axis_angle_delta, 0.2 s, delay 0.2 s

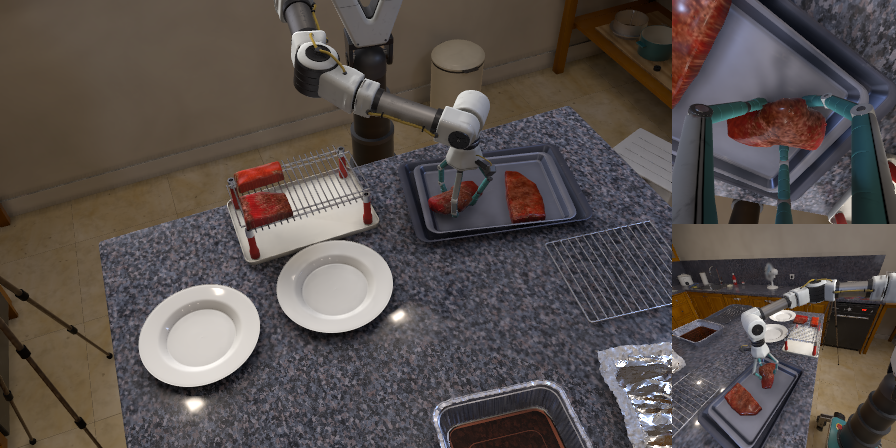R 553 116 22, -1 -2 -100, -2 -100 2, 62, tips 0 -34 199, 32 15 199, -37 22 200. Base. Camera 1710 -300 1258, -68 6 -73, 16 98 -7

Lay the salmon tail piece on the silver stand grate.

position: 0.6 -1.1 2.0; rotation: -0.54 0.24 -0.81 9.8; gripper: 1.9; thumb: 0.0 1.5 -0.3; index: -1.9 -0.8 -0.5; middle: 2.4 -1.4 -0.5
base: 0.0 0.0 0.0
